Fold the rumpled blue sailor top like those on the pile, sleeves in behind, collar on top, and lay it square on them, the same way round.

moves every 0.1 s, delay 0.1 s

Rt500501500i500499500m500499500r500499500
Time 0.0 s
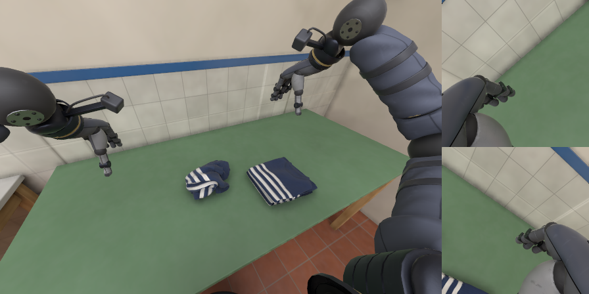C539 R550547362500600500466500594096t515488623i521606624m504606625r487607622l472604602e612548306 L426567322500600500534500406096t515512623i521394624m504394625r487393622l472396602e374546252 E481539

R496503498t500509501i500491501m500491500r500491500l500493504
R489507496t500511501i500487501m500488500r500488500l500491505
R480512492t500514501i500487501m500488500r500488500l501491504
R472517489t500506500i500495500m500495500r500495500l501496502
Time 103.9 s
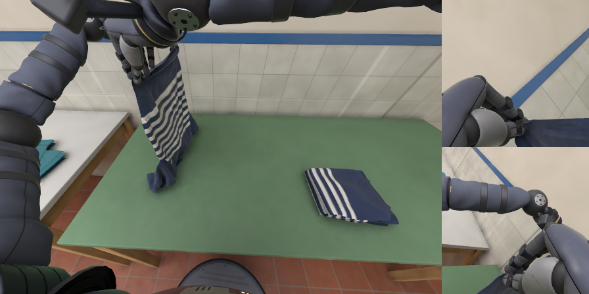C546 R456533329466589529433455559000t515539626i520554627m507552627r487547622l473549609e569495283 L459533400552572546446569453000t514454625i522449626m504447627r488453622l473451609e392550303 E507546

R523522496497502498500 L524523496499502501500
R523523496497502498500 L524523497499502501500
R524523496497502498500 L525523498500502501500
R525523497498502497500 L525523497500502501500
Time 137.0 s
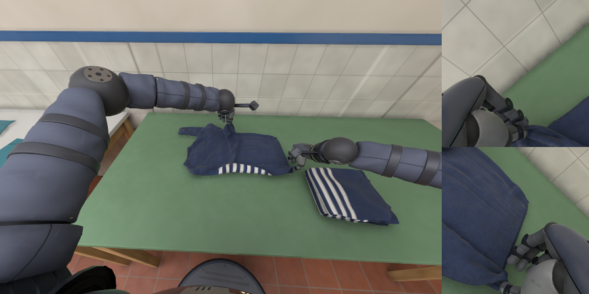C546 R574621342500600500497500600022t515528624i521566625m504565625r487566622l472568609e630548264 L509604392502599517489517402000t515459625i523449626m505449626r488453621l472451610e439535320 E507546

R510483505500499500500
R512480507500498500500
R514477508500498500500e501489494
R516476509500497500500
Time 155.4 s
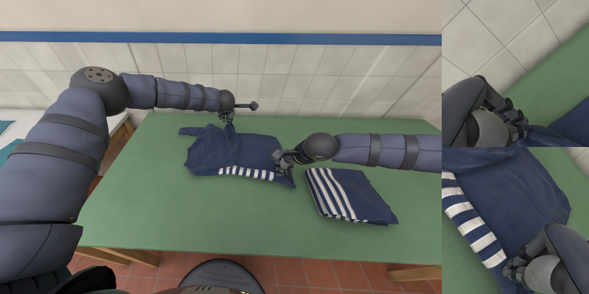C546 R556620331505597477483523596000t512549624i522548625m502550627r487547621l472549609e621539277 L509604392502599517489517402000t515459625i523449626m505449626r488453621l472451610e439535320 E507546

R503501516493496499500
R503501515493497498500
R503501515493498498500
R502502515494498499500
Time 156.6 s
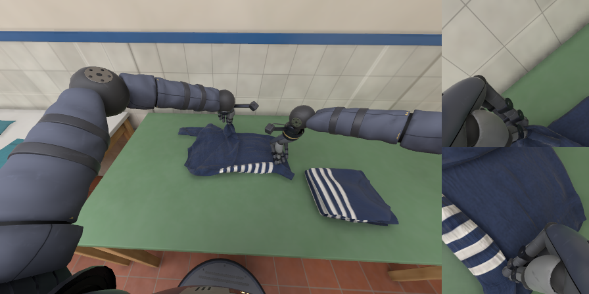C546 R559623346511588455478547586000t512549624i522548625m502550627r487547621l472549609e609542290 L509604392502599517489517402000t515459625i523449626m505449626r488453621l472451610e439535320 E507546

hold
R500501500
R499502499501501500500
R499503498502501500500
R498504498503500500500
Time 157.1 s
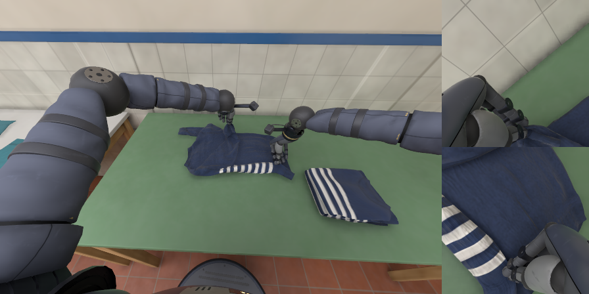C546 R559624346511589456479545587000t512549624i522548625m502550627r487547621l472549609e609542290 L509605392502599517489517402000t515459625i523449626m505449626r488453621l472451610e439535320 E507546

R498505498503500500500
R498505498503500501500
R499504498502500501500
R499503499
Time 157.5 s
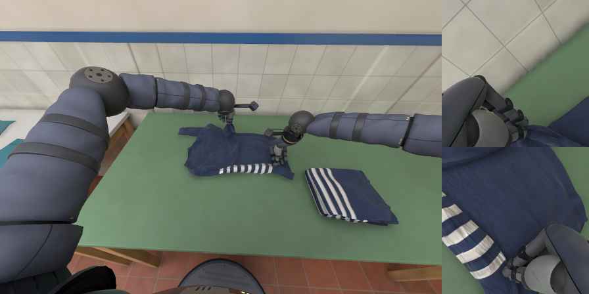C546 R558626345510591460479542588000t512549624i522548625m502550627r487547621l472549609e610543289 L509604392502599517489517402000t515459625i523449626m505449626r488453621l472451610e439535320 E507546

R499501500501500500500e499497500
hold
hold
R500500499
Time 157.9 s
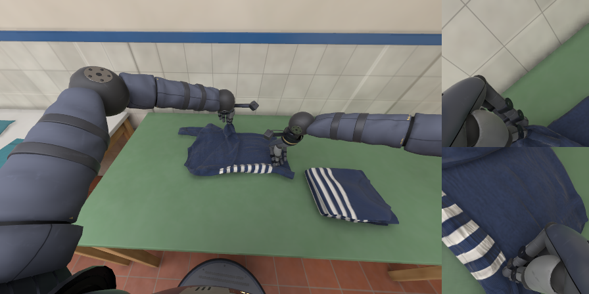C546 R558626345510591460479541589000t512549624i522548625m502550627r487547621l472549609e610541289 L509604392502599517489517402000t515459625i523449626m505449626r488453621l472451610e439535320 E507546

hold
Rt506527487i497485493m503490494r500501500l500502500
Rt504508496i499497498m502500497r500508501l499507500
Rt503487501i500510500m502509499r500512500l499514501
Rt503484501i499515501m501511500r500514500l500514500
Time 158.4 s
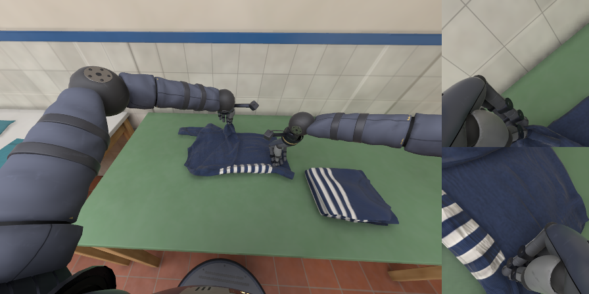C546 R558626345510591460479541589000t512548623i522550625m503553626r487554622l471555610e610541289 L509604392502599517489517402000t515459625i523449626m505449626r488453621l472451610e439535320 E507546

Rt504484501m501513500r501510500
Rt502487500i499509500m501508499r500507500l501506499
Rt500493500i499507500
Ri499506500
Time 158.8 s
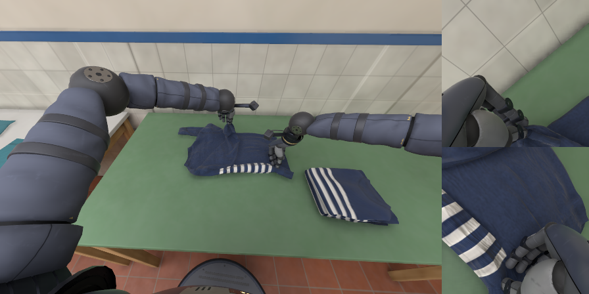C546 R558626345510591460479541589017t516531624i521562625m504564625r487564622l472566609e610541289 L509604392502599517489517402000t515459625i523449626m505449626r488453621l472451610e439535320 E507546

Ri500505500
Ri500505501
hold
Rt500501500i500506502r500497500l500498500
Rt500506499i500502501r500496500l500497500
Rt501510498i500499500m500498500
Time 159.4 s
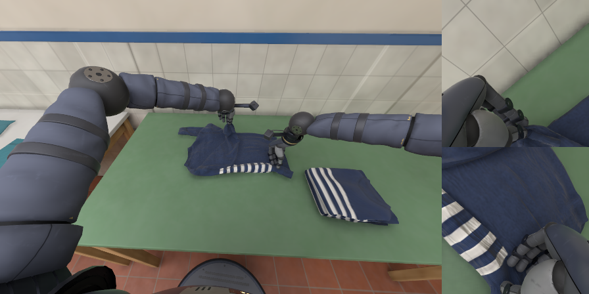C546 R558625346510591461479541589019t515530624i521564625m504565625r487563622l472565609e610541289 L509604392502599517489517402000t515459625i523449626m505449626r488453621l472451610e439535320 E507546

hold
Rt500505499r500499500l501498500
Rt499500500r500498500
Rt499498501l500498500
Rt499497501i500501501
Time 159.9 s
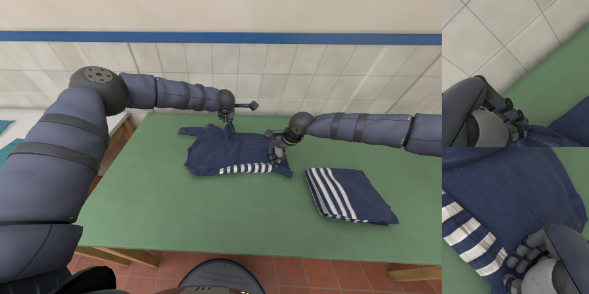C546 R558626345510591461479541589011t515537623i521562624m504563625r487559622l472562609e610541289 L509604392502599517489517402000t515459625i523449626m505449626r488453621l472451610e439535320 E507546

R500500500t500497501i500502501
R500497500501501500500r500499500l500499500
R501494501
R501490502502501501500t500499500
R502487503503502501500t500494500m500501500r500506500l500506500
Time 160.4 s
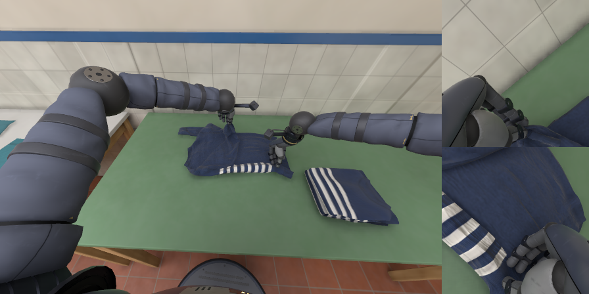C546 R558624346509592461479540589013t515535624i521564625m504563625r487559622l472561609e611540288 L509604392502599517489517402000t515459625i523449626m505449626r488453621l472451610e439535320 E507546

R503486503504502501500
R505485503505502501500
R510483504505502501500
R516481506506502501500
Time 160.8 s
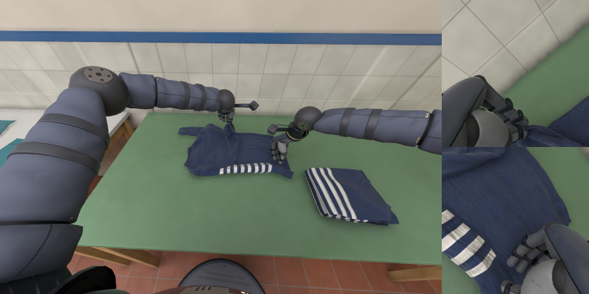C546 R560618347507594467482533592020t515529624i521564625m504564625r487564622l472566609e614538284 L509604392502599517489517402000t515459625i523449626m505449626r488453621l472451610e439535320 E507546

R521480507507502501500
R523479507508502501500
R524478507509502501500
R525478507509502501500e514496480
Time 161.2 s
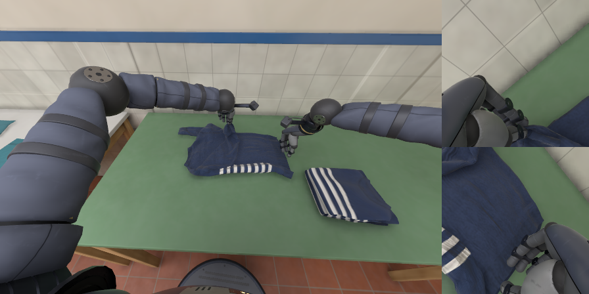C546 R569609351504597478484522596020t515529624i521564625m504564625r487565622l472567609e621536276 L509604392502599517489517402000t515459625i523449626m505449626r488453621l472451610e439535320 E507546

R525479508508503501500e512495481
R525479509508503501500
R526479511509503501500
R527480514509503501500
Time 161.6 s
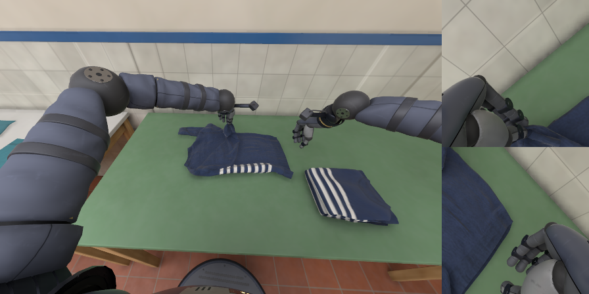C546 R580600355502600491488509599020t515529624i521564625m504564625r487565622l472567609e626535268 L509604392502599517489517402000t515459625i523449626m505449626r488453621l472451610e439535320 E507546

R528481516509504501500
R529481517509504501500
R528481517509504500500
R527482517509504500500
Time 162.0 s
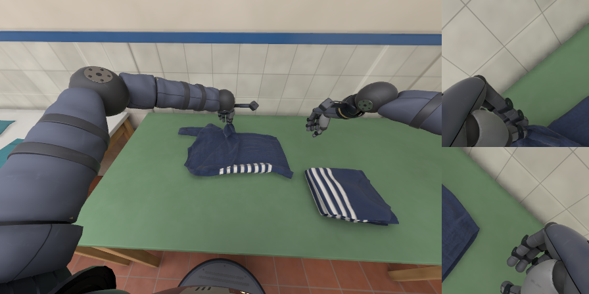C546 R592591363500600504493496600020t515529624i521564625m504564625r487565622l472567609e628537264 L509604392502599517489517402000t515459625i523449626m505449626r488453621l472451610e439535320 E507546

R522485513507503500500
R515490509505502500500
R507495505
hold
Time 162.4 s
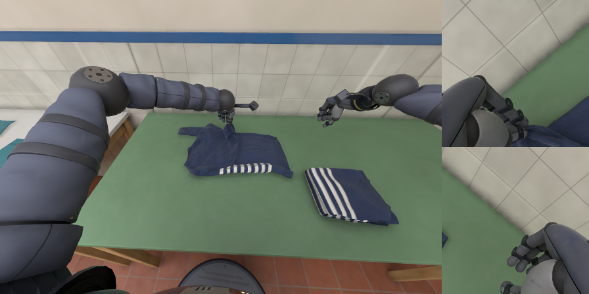C546 R600586369500599514497486599020t515529624i521564625m504564625r487565622l472567609e629537263 L509604392502599517489517402000t515459625i523449626m505449626r488453621l472451610e439535320 E507546

hold
hold
L503498496500497500500
L506496492499494500500
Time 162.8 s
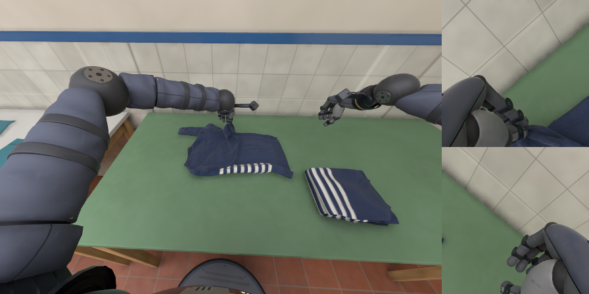C546 R600586369500599514497486599020t515529624i521564625m504564625r487565622l472567609e629537263 L509604392501599517491517402000t515459625i523449626m505449626r488453621l472451610e440535320 E507546

L510494487498490500500e510502501
L513493484497487500500e515503501
L514493483497486500500e520498499
L514492483497487500500
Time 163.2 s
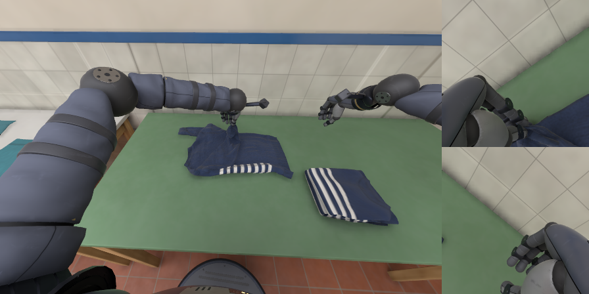C546 R600586369500599514497486599020t515529624i521564625m504564625r487565622l472567609e629537263 L514601385499599513509513401000t515459625i523449626m505449626r488453621l472451610e446535320 E507546

L514494482497487500500
L514498482497488500500
L514502482498489499500
L514504482498489499500
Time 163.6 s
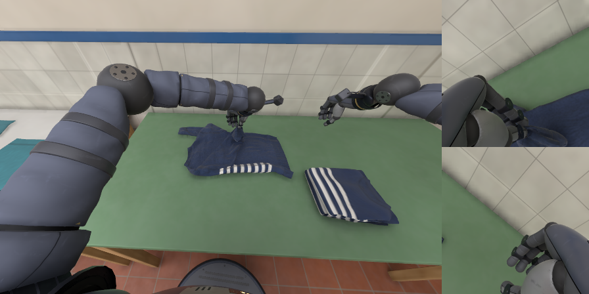C546 R600585369500599514497486599020t515529624i521564625m504564625r487565622l472567609e629537263 L520600377498600509527509404000t515459625i523449626m505449626r488453621l472451610e455534319 E507546

L515505482498489500500
L515505481498490500500
L515505481498490499500e517512499
L515505482498490499500e516519500
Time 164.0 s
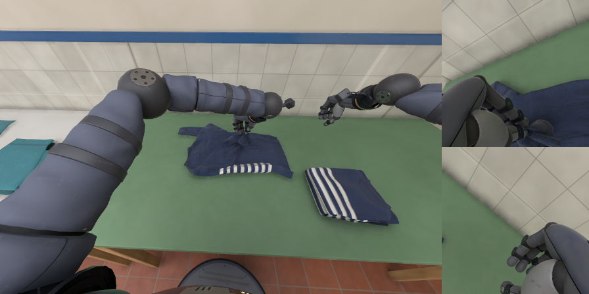C546 R600585369500599514497486599020t515529624i521564625m504564625r487565622l472567609e629537263 L527602369498600506542506409000t515459625i523449626m505449626r488453621l472451610e463537318 E507546

R500500500 L514506483498490499500e516519499
L514507482498490499500e517520498
L515508482498490500500e517521496
L515509483499491500500e518520495
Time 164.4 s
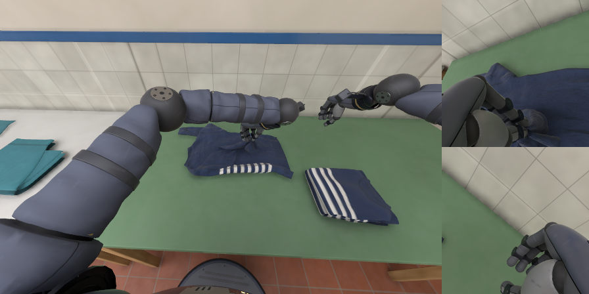C546 R601586369500599514497486599020t515529624i521564625m504564625r487565622l472567609e629537263 L533605361498600503555503417000t515459625i523449626m505449626r488453621l472451610e471546318 E507546

L514510483499491499500e519520495
L514511483499491499500
L514510483499491499500
L514509484499492499500
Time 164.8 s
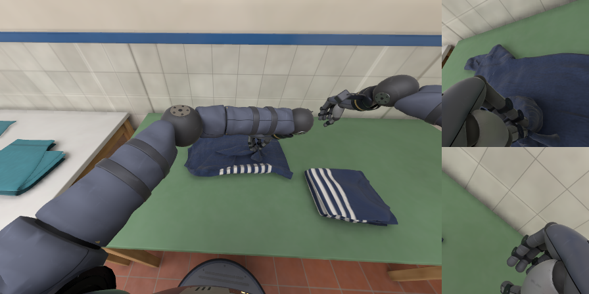C546 R601586369500599514497486599020t515529624i521564625m504564625r487565622l472567609e629537263 L540611354499600501566501425000t515459625i523449626m505449626r488453621l472451610e479554315 E507546

L511508487499493499500
L508506491500495500500
L503503495
hold
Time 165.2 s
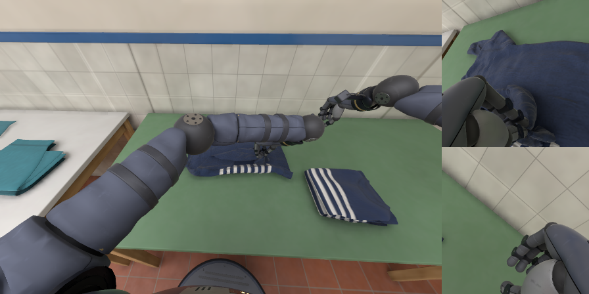C546 R600586369500599514497486599020t515529624i521564625m504564625r487565622l472567609e629537263 L544613350500600501571501430000t515459625i523449626m505449626r488453621l472451610e484556312 E507546

hold
hold
hold
L501502501
L501504502500499499500
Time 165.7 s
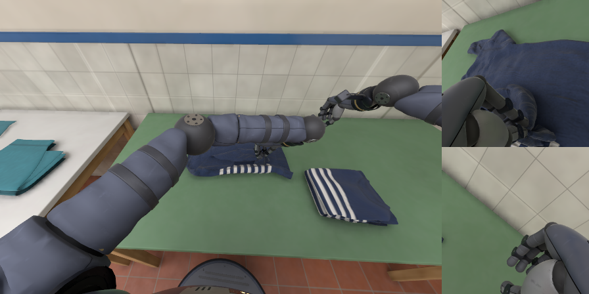C546 R601586369500599514497486599020t515529624i521564625m504564625r487565622l472567609e629537263 L544614350500600501571501430000t515459625i523449626m505449626r488453621l472451610e484557312 E507546

L502507503
L502509504500499500500
L502510504500499500500
L502509504
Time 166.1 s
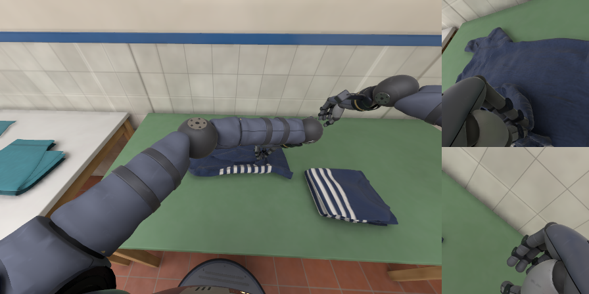C546 R601586369500599514497486599020t515529624i521564625m504564625r487565622l472567609e629537263 L544617352500600500572500431000t515459625i523449626m505449626r488453621l472451610e486559311 E507546

L502506503500499500500
L501504502
hold
hold
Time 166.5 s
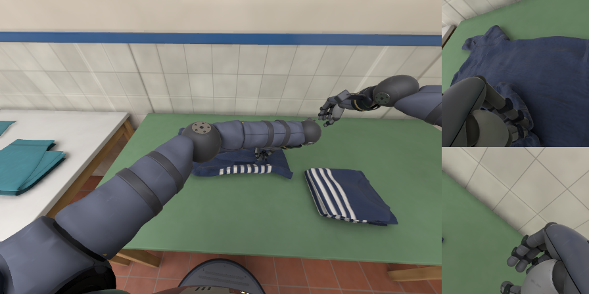C546 R600586369500599514497486599020t515529624i521564625m504564625r487565622l472567609e629537263 L545619352500600500573500432000t515459625i523449626m505449626r488453621l472451610e488560310 E507546

hold
Li496521490
Lt503474488i497514494m500505496r499496501l499496500
Lt501495496i498499499m499494499r499486501l499489501
Lt500511499i499488500m499486500r500483500l500484500
Lt500515500i499485500m499486500r500488500l501484500
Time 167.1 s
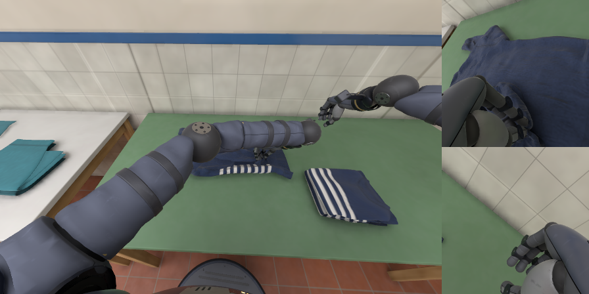C546 R601586369500599514497486599020t515529624i521564625m504564625r487565622l472567609e629537263 L545619352500600500573500432000t514459623i521445626m504443625r487442622l471442610e488560310 E507546

Lt501517500i499483499m500489500r501492499
Lt500508500i500493499m500496500r500495500l501494499
Lt500502500i500499499
hold
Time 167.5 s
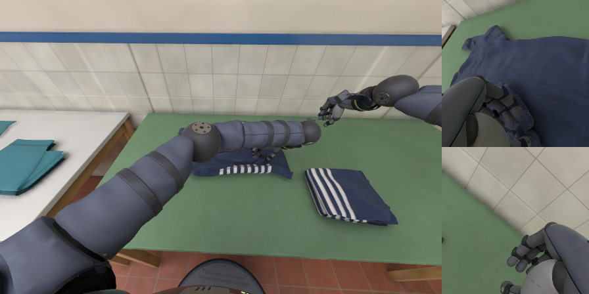C546 R601586369500599514497486599020t515529624i521564625m504564625r487565622l472567609e629537263 L545619353500600500573500432026t515474624i521432625m504433625r487433622l473431609e488560310 E507546

Li500502500m500501500
Lt500499500
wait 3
L499496500499501500500
L499492501499502500500
L498488502500503500500
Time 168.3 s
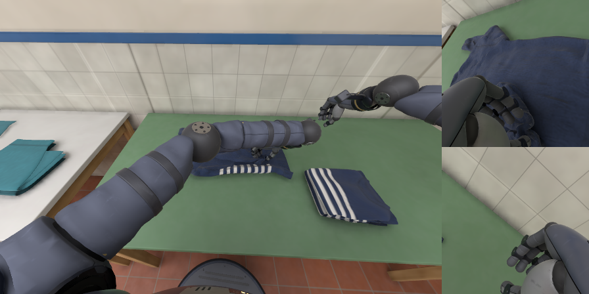C546 R600586369500599514497486599020t515529624i521564625m504564625r487565622l472567609e629537263 L545618353500600500572500431024t515473624i521434625m504434625r487433622l473431609e487559310 E507546

L498486503500504500500
L496485504500505500500
L493484505500507500500
L488486507500509500500
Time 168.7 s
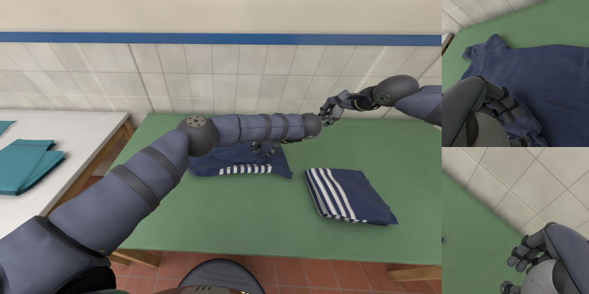C546 R600586369500599514497486599020t515529624i521564625m504564625r487565622l472567609e629537263 L544612354500600500567500426024t515473624i521434625m504434625r487433622l473431609e483555313 E507546

L482487509501512500500e470485513
Re499499500 L476489511501515500500e461486515
L472489512501517500500e454493515
L470489513501517500500e452500513
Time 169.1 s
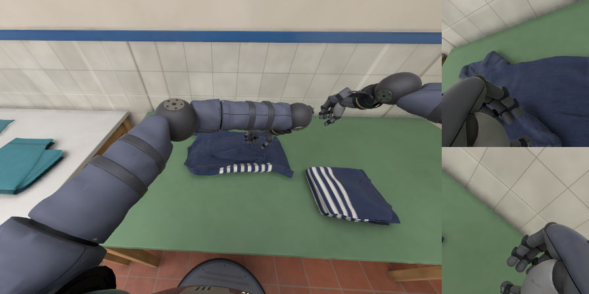C546 R600585369500599514497486599020t515529624i521564625m504564625r487565622l472567609e629536263 L535605358500600501551501414024t515473624i521434625m504434625r487433622l473431609e467549319 E507546

L470491513501517500500
L471490513502518500500
L471489513502518500500
L471489513501517500500
